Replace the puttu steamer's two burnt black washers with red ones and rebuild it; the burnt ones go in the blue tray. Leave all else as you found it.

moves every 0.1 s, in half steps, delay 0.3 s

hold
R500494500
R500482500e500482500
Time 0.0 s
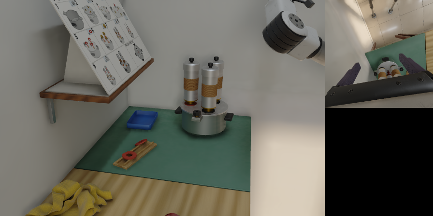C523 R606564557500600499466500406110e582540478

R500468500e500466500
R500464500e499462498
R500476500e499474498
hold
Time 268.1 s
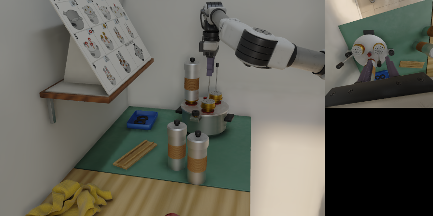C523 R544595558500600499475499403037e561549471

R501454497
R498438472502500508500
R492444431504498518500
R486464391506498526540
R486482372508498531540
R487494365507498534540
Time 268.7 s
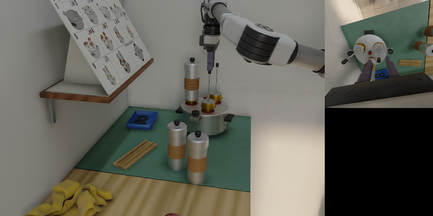C523 R544586555496600500475499403037e564544465

R486498363507498534540
R485498361507498534540
R485498361507498534535
R485500361507496534500
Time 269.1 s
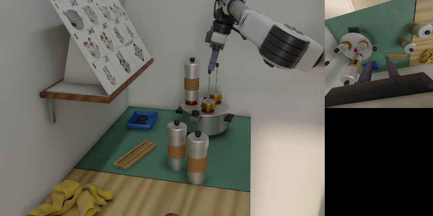C523 R541582529474596505477499403042e577545436

R484502364507496534500
R485522370506498532500
R488552382507498530500
R490586409506498526500
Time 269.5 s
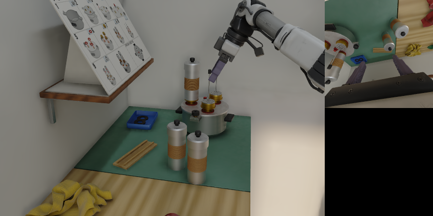C523 R538582497449585510479500402084e600555411

R492612442505498520500e591620472
R496628473503500512500e565612491
R498636490501500506500e549604501
R499622498500498504500
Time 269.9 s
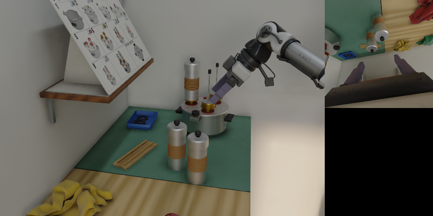C523 R536594479435575513480500402084e624578399

R501596502
R500560500501500502500
hold
R502506499
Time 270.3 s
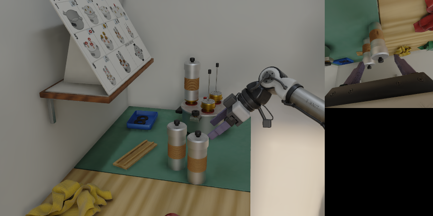C523 R536620477431571514481500402084e632595400

hold
R500500500
hold
hold
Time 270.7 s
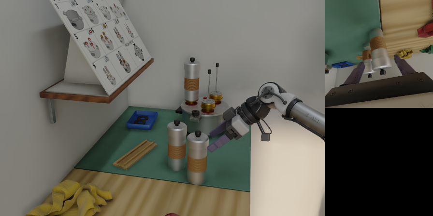C523 R536625477431571514480501402084e633597400

R486518502
R473536504
R463548506e476532516
R463546506
R469540506
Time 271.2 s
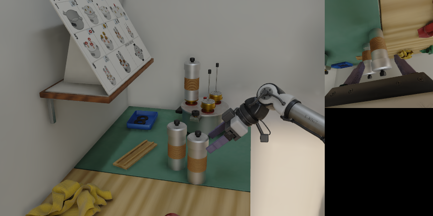C523 R533628478431571514480501402084e631599401

R475530503
R481524502
R486518502
R492512502
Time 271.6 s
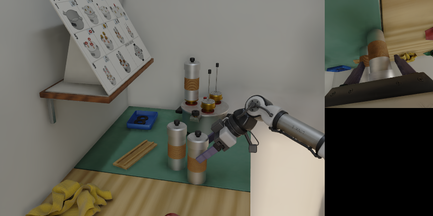C523 R527637479431571514480500402084e627604404

R496504502
hold
R500498500500500500460
R500500500500500500460
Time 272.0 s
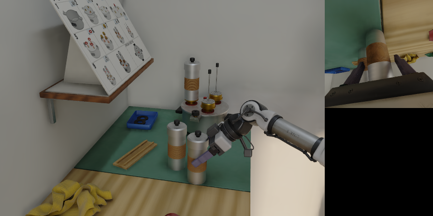C523 R525639479431571514480500402084e626605405

R500500500500500500460
hold
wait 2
R500500500500500500460
R500500500500500500460
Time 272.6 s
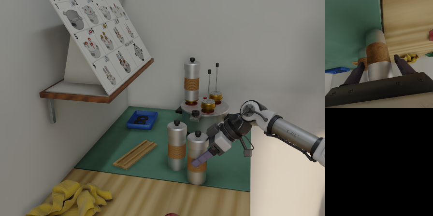C523 R525639479431571514480500402077e626605405

R501500502500500500490
R501500502500500500490
R500498500500500500490
R500488500
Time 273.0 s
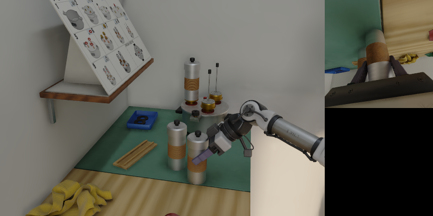C523 R525639479431571514480500402059e626605405

R500474500
R500466500
R500466500e495490498
R500478500e498500501
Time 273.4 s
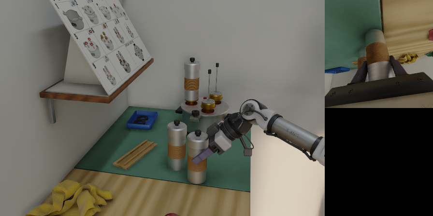C523 R525636479431571514480500402059e625603404

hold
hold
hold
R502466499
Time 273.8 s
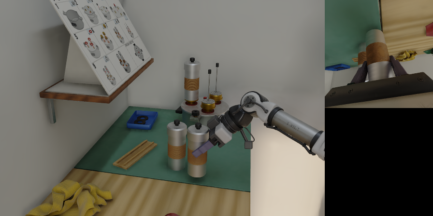C523 R525633479431571514480500402059e624602404

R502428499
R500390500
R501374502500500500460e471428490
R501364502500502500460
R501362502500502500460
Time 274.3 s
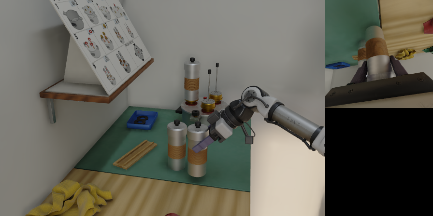C523 R525623479431571514480500402062e621594402

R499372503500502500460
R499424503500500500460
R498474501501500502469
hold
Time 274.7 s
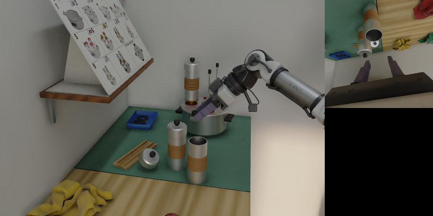C523 R525593479431571514480500402031e616577401

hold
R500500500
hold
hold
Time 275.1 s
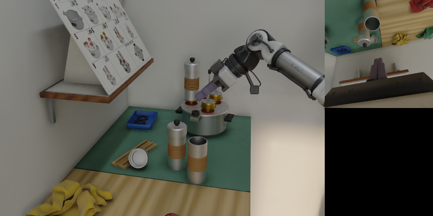C523 R525589479431571515480500402000e615576401

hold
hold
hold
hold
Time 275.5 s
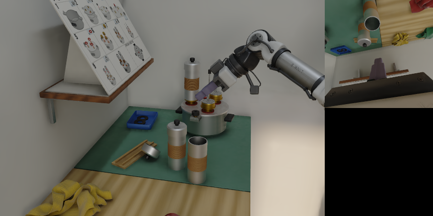C523 R525589480431571515480500402000e615576401

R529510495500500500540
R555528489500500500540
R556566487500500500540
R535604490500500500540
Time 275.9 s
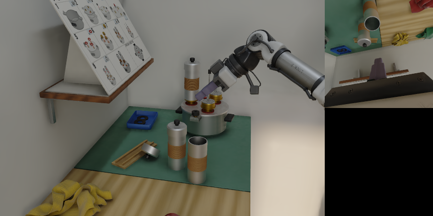C523 R526590479431571515480500402000e617576401

R518628496499500498540e545584501
R512628497499500498540
R508604498500500500540
R507574497500500500540
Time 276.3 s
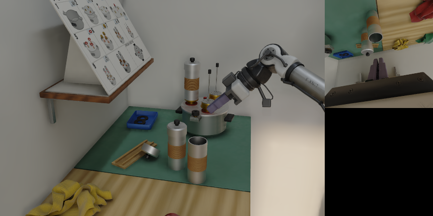C523 R534605477430570515480500402017e628588399

R504538500500500500531
R502514499
hold
hold
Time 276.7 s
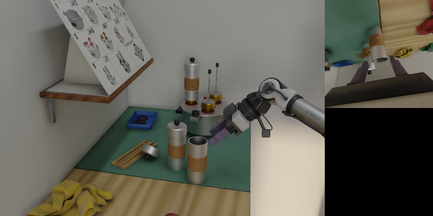C523 R536624477431570515479500402075e634598400

hold
R486518504
R472536507
R462548509e473532517
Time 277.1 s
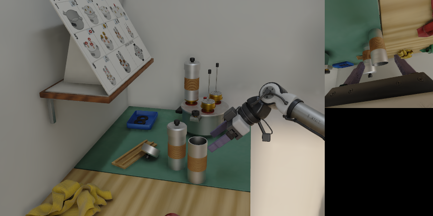C523 R536625477431570515479500402084e634598400

R462546509
R469540508
R474532506
R480524505
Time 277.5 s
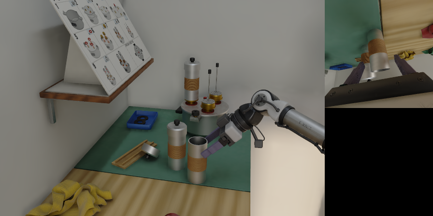C523 R530633479431571515479500402084e629603403

R484520503
R492512502
hold
R500500500
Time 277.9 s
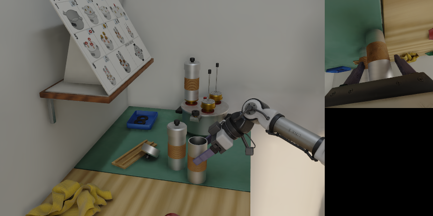C523 R525639480431571515479500402084e626606405

R500500500500500500460
R500500500500500500460
R500500500500500500460
hold
R500500500500500500460
R500500500500500500490
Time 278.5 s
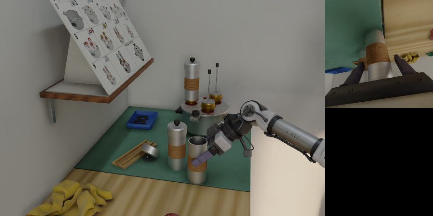C523 R525639480431571515479500402076e626606405

R500498500500500500490
R500486500500500500490
R500474500
R501466502
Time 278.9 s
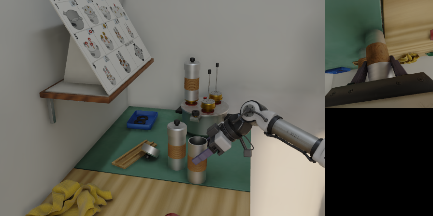C523 R525639480431571515479500402059e626606405

R500468500e492488497
R500480500e496496500
hold
hold
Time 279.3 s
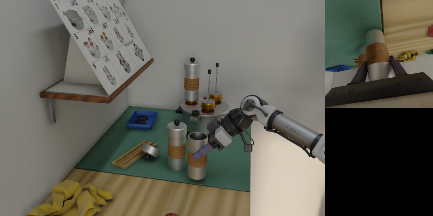C523 R525634480431571515479500402059e624603404

hold
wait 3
R502466499
R502428499
R500390500e472438489
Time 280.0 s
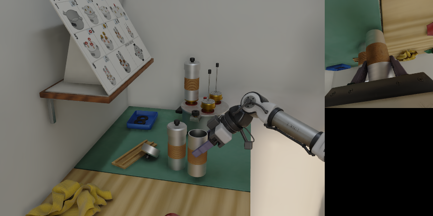C523 R525633480431571515479500402059e624603404

R499372503500502500500e469430490
R501362502e470420492
R501362502e470416497
R501362502e471416500
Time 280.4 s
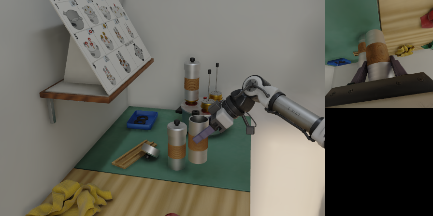C523 R525614480431571515479500402059e620592402

R500362504e471416505
R503362516500502500500
R510370535
R519394568501504502500
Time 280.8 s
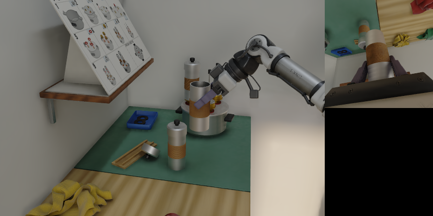C523 R525586480431571515479500402059e614575402

R527422598501506502500
R532456620500506500500
R537480629500506500500e423438567
R539496634500506500500e422444574
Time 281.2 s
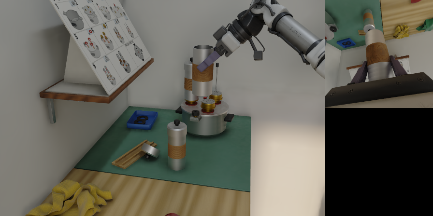C523 R528564492431571517476500403059e604557408

R538500635500506500500e423444585
R538500635500506500500e428442596
R539500634500506500500e434444604
R539498634501506502500e425474617
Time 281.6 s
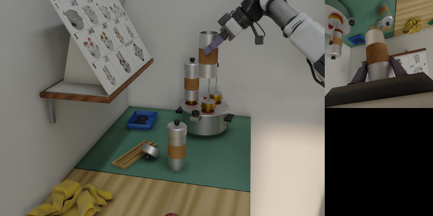C523 R535561519432571519473500404059e589544423

R539498634501506502500e427486626
R539500634502506499500e440484630
R538500632502506499500e445498637
R538502632500506500500e456502640
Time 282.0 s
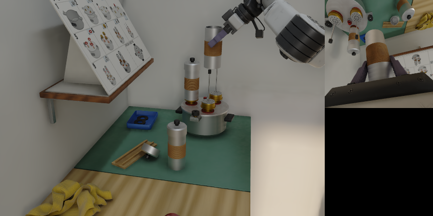C523 R543561547433571521469500405059e574537446

R536512627500506500500e472498633
R527538600501504502500
R520568566
R507592530
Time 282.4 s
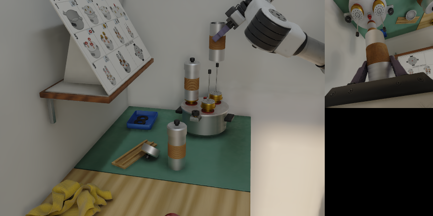C523 R550562574434571523466499406059e566536474

R502602508
R499606498e482550500
R499602498e483552501
R499590498e486546504
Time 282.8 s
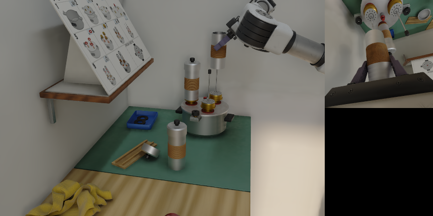C523 R553579583433570525465500406059e563540483

R502570499
R502538499
R502514499
hold
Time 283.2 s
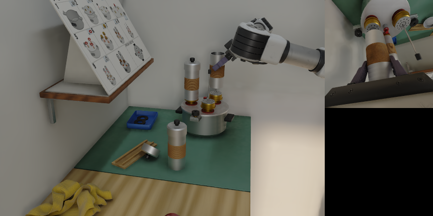C523 R553597582433570525465500406059e560550484

R500498500
hold
R500500500
R498504501
R498508501
R498510501
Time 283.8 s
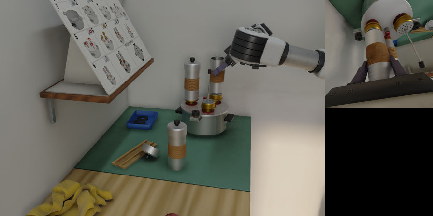C523 R553599582434571525465500406059e560550484

R500510500
R500510500
R500510500
R500512500
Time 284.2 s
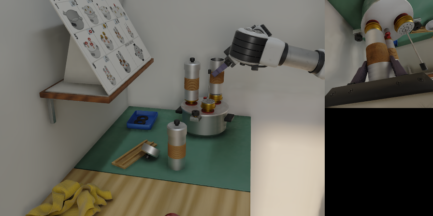C523 R552601583434570525465500406059e560551484

R501510502
R501510502
R500510500
R499510498
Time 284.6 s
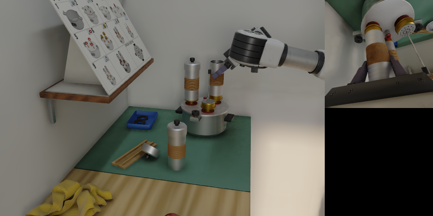C523 R552603583434571525465500406059e559552485

R499510498
R500510500
R500508500
hold
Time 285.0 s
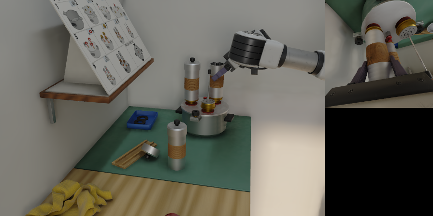C523 R552606583434571525465500406059e559553485

R500502500
hold
hold
R500500500
